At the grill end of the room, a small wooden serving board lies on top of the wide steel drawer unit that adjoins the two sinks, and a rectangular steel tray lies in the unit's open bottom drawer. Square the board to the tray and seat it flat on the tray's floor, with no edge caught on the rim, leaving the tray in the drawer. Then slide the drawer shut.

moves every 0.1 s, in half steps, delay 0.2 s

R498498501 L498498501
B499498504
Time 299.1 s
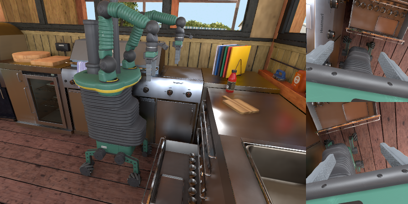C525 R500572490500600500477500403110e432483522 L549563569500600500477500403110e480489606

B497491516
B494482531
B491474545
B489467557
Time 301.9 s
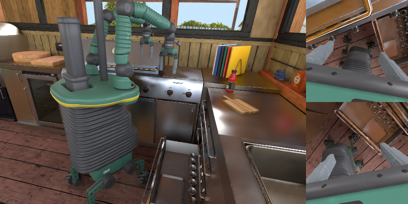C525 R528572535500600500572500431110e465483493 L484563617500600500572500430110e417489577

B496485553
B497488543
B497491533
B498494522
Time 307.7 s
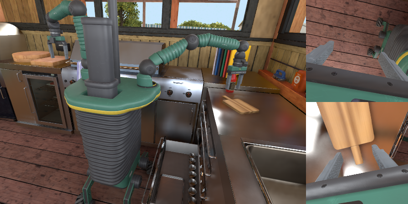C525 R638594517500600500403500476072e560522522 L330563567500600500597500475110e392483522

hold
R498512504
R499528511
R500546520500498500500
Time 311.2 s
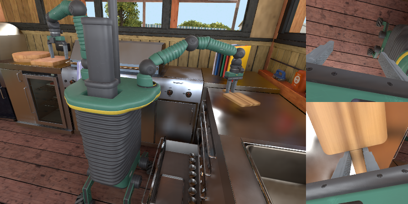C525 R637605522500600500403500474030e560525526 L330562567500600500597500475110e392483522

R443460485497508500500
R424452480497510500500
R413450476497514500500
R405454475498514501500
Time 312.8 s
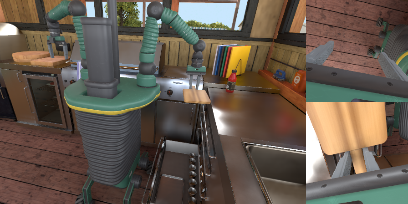C525 R565598502501600500401501513030e502483504 L330563567500600500597500475110e393483522

R476600485
R487604487497502500500
R492606486496502498500
R492606486
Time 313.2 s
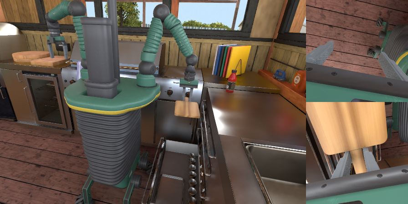C525 R558620500500600500401500516030e518487517 L330563567500600500597500475110e392483522

R489606486497502500500
R487606487
R487600490498504501500
R490590493
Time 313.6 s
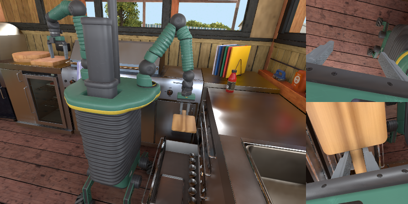C525 R556641497500600499401500517030e536496514 L330563567500600500597500475110e392483522

R494590495
R496596495502502496500
R496602495
R495606494500504497500
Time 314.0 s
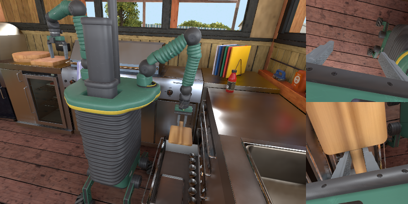C525 R554662495499600498402499518030e553513487 L330562567500600500597500475110e392483522

R494606492
R492606493
R491604492
R490604490497502500500
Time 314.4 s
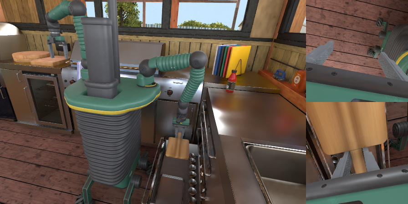C525 R552685494499600500402500520030e560540469 L330562567500600500597500475110e392483522

R490604490497504500500
R491604492
R490598490
R491590492499502498500
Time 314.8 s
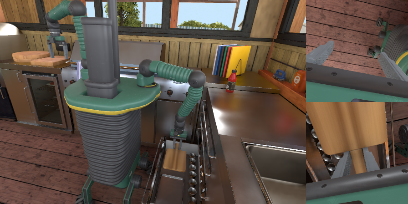C525 R550711492499600500402500521030e560570465 L330562567500600500597500475110e392483522

R492572493
R494550495
R495528496
hold
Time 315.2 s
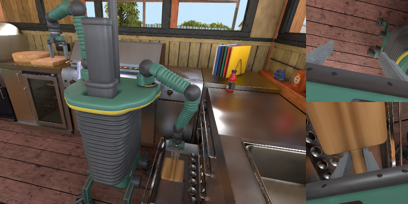C525 R548727490500600500403500522030e557584465 L330562567500600500597500475110e392483522

hold
hold
hold
R500496500
R503496500
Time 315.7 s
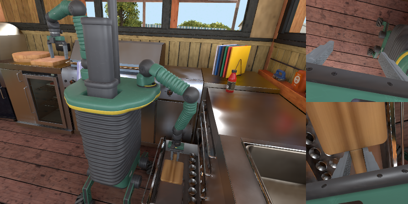C525 R548730490500600500403500522030e556587466 L330562567500600500597500475110e393483522

hold
R500496500
hold
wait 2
R500500500e498504497 L497502500
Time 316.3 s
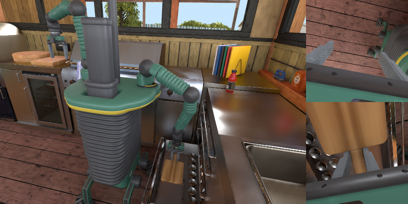C525 R548730490500600500403500522030e556587466 L330562567500600500597500475110e393483522

R500510500e498514497 L497512500e498514497
R499522498e501524502 L498526501e498526497
R499534498e502536503 L498536501e499536498
R500544500e502546506 L498546501e501540502
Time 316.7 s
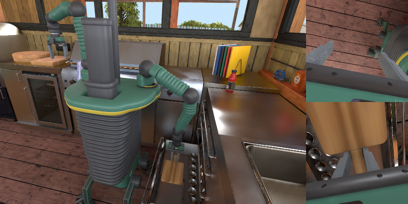C525 R549732490500600500403500522030e555589465 L330564566500600500597500475110e392485522

R498546501e502548506 L500550500e501542502
R500542500e504544505 L498546501e500542500
R499538498497500500500e502540503 L498540501e500542500
R499536498e502540503 L497540500e500542500
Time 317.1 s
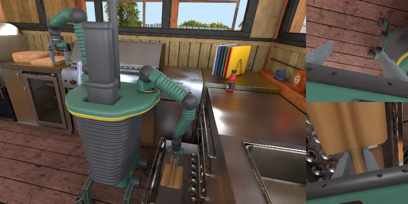C525 R548743490500600500403500522030e555601466 L330576567500600500597500475110e392495522

R500538500e502540503 L497542500e500542500
R500538500e502540503 L498542501e500542500
R500538500e502540503 L498540501e500542500
R500538500e502540503 L500540500e502542499
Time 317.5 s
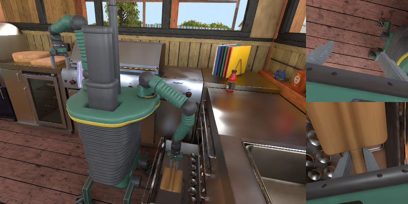C525 R548751490500600499403500522030e555607466 L330584567500600500597500475110e392502522

R500536500e502538503 L500540500e502542499
R498536501e502538503 L498540501e500542500
R499536498e504538502 L498538501e500542500
R499538498e502540503 L498540501e500542500
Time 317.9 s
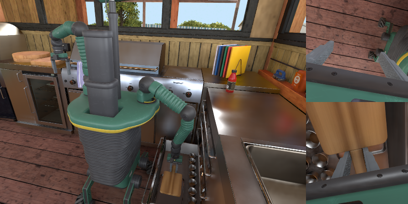C525 R549760490500600499403500522030e555618466 L330593567500600500597500475110e392513522

R500536500e504538502 L497538500e499542498
R500528500e506532501 L498532501e500542497
R500516500e504520499 L498520501e500534497
Re504508502
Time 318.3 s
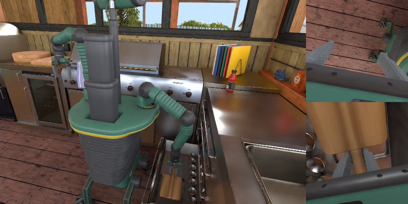C525 R548769490500600499403500522030e555627466 L330601567500600500597500475110e392522522

hold
R499498498498500501500
hold
hold
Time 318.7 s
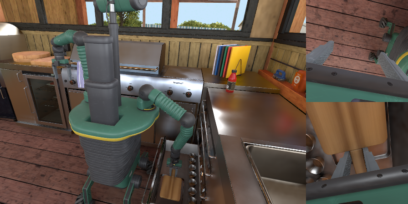C525 R549769490500600499403500522030e555627465 L330602567500600500597500475110e392523521

R497506500
R497516500
R496528498
R498534497
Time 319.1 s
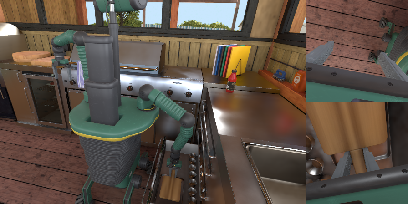C525 R548772490500600499403500522030e555629466 L330602567500600500597500475110e392523521

R495540496
R495544496499500498500
R496544498
R496540498
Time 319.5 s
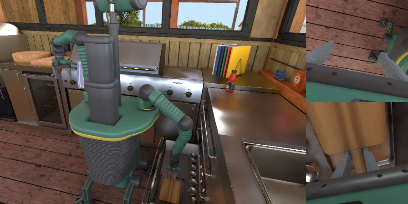C525 R547779490500600500402500522030e553635468 L330602567500600500597500475110e392523521

R499534498
R499528498
R500520500
R500512500
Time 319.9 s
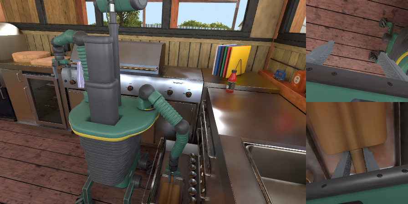C525 R547789489500600500403500522030e549645472 L330602567500600500597500475110e392523521

hold
hold
hold
R500502500500500500518
R499496498
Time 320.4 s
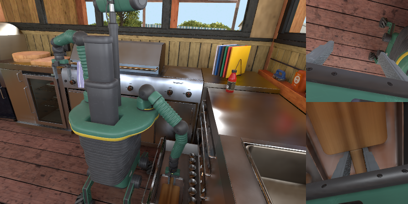C525 R547791490500600500403500522030e549646473 L330603567500600500597500475110e392523521

R500480500
R501460502
R500442510500494500500
R499430518500488500500
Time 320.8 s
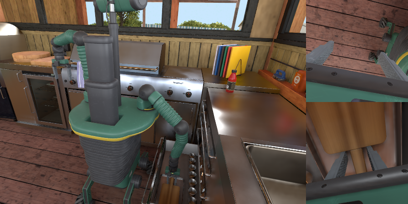C525 R547788489500600500402500522048e549645472 L330602567500600500597500475110e392523521

R501424527500482500500
R501422534500478500500
R500420540498476501500
R499418541498476501500
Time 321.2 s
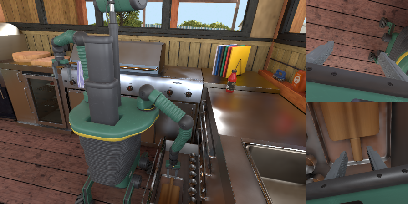C525 R547772495501600500401501510048e557630469 L330603567500600500597500475110e392523521

R500414543500474500500
R499412544501474502500
R497412548501472502500e532424541
R493412553498470501500e528428549
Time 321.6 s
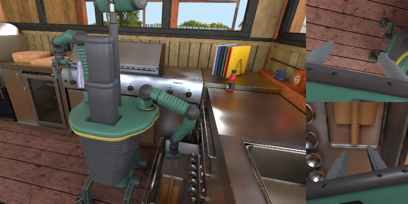C525 R547756502501600500400501494048e563619474 L330602567500600500597500475110e392523521

R483418563498464501500e527432565
R472430572501458502500e524448580
R457452581501456502500e521472593
R444472588500454500500e515500605
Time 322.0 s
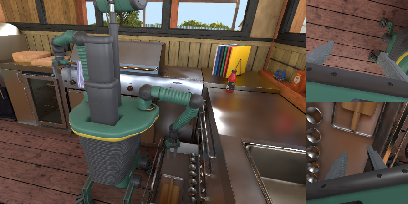C525 R545739514501600500404500471048e569604484 L330602567500600500597500475110e392523521

R435486590500454500500e507518614
R434496588498456501500e499524614
R434500588498456501500
R433500587500456500500
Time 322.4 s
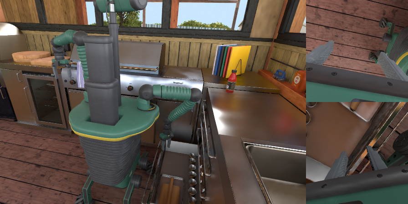C525 R532734535500600500421500438048e572604511 L330602567500600500597500475110e392523521

R433498587501456502500 L499498498
R436502587501456502500
R442516585500456500500
R451534578500458500500e447528591
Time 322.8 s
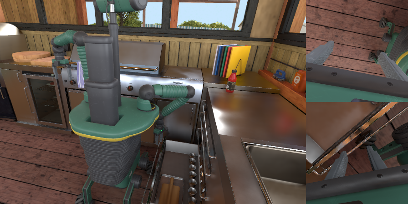C525 R518735553500600499445500416048e565607537 L330603567500600500597500475110e392524521

R474556561501466502500
R495572539501476502500
R508574524503484500500
R513566517503488500500
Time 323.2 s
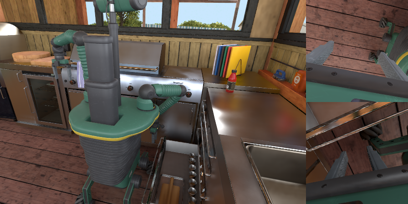C525 R512747567500600499468499405048e555615552 L330603567500600500597500475110e392523521

R513558513502490499500
R511550511500492500500
R515538506500494500500
R520522503
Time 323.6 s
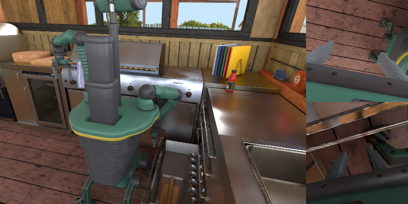C525 R514759570500600499475499403048e551622555 L330603567500600500597500475110e392523521

R512510499
hold
hold
R501496502
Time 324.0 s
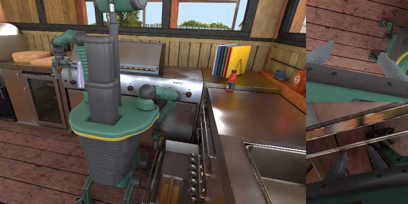C525 R516764570500600499477499403048e549626555 L330603567500600500597500475110e392523521

hold
hold
R512496496
R522494493503498500500
R530494492e518494484
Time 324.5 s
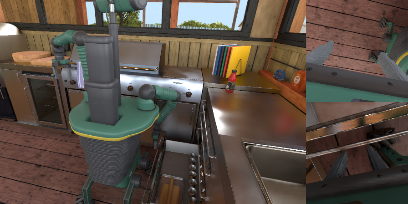C525 R517763570500600499477499403048e549625555 L330603567500600500597500475110e392523521

R537496492e518492484
R554496489499502496500e516488485
R566496484500502493500
R579496482499500488500
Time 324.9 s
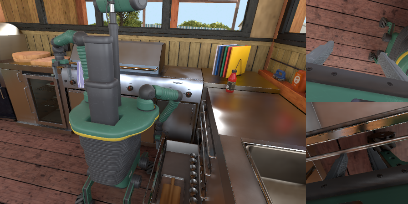C525 R523763569499600500478500403048e553624552 L330603567500600500597500475110e392524521

R588496480496500485500
R593496479495502481500
R595496480497502480500
R597494478497502480500e510496490
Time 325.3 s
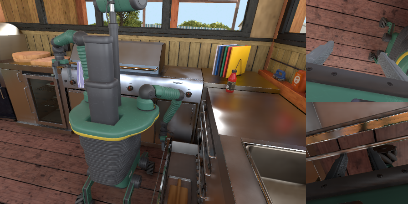C525 R539763565507600498478500402048e554621551 L330603567500600500597500475110e392523521

R597494478497502480500e508498491
R599494477497500480500e509500488
R599492477497500480500e507502490
R599492477496502478500e505504491
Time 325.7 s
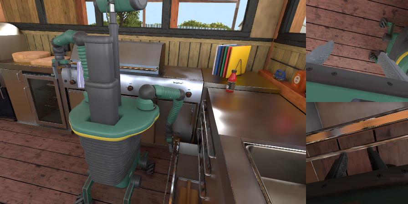C525 R555764561518598496477500403048e555621550 L330603567500600500597500475110e392524521

R595492480497502480500e504506492
R588492480498500484500e506506488
R581490483497500487500e506506488
R570490486e507504487
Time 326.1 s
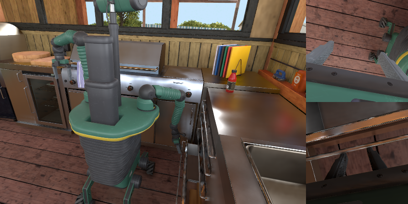C525 R577764556532594492477500403048e556622548 L330603567500600500597500475110e392524521

R563490487e507502490
R554490489
R547490492
R540492492
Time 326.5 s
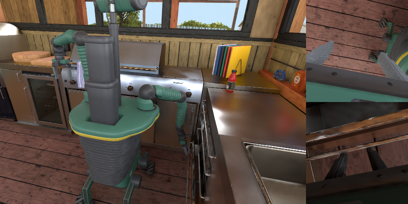C525 R590764553535593491478499403048e557623546 L330603567500600500597500475110e392523521

R534492494
R526492498
R519492498
R508494501
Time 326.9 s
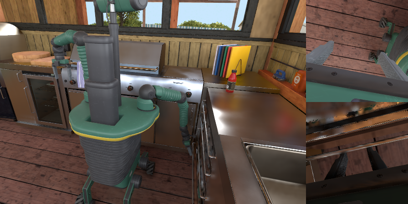C525 R598764552535593491478499403048e557624545 L330602567500600500597500475110e392524521

hold
R500498500502500499500
hold
hold
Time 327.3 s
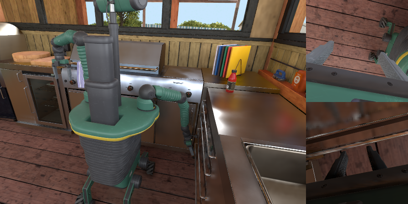C525 R601763551536593492477500403048e557624545 L330603567500600500597500475110e392524521

hold
R485496504500500500532
R468494507
R450488511
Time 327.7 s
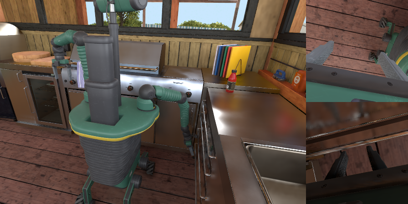C525 R600763551536593492477500403048e557624545 L330603567500600500597500475110e392524521

R437480513
R424466516
R421456518
R427450516
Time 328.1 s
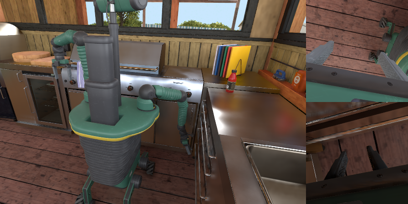C525 R589760554537593492477501403063e558619547 L330603567500600500597500475110e392524521

R437452513
R452460509
R465470507e499478506
R480482503
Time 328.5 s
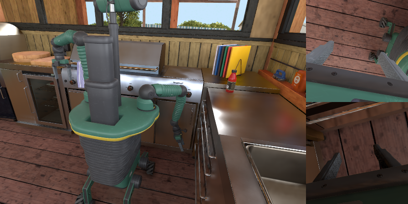C525 R576752557537593492478501403080e558611550 L330603567500600500597500475110e392524521

hold
hold
hold
hold
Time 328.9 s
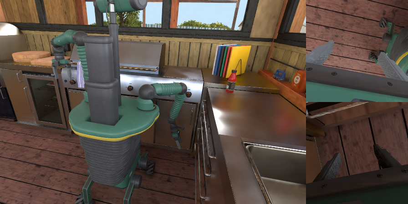C525 R571748558536593492477500403080e558608550 L330603567500600500597500475110e392524521

hold
R500498497
hold
R499498498
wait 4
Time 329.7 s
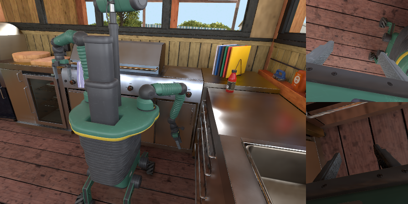C525 R571748558536593492477500403080e558608550 L330603567500600500597500475110e392524521

hold
hold
hold
hold
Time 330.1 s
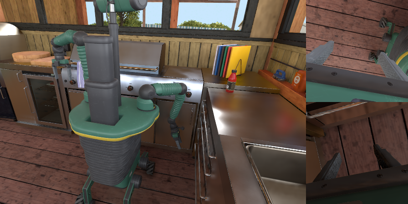C525 R571748558536593492477500403080e558608550 L330603567500600500597500475110e392524521

done
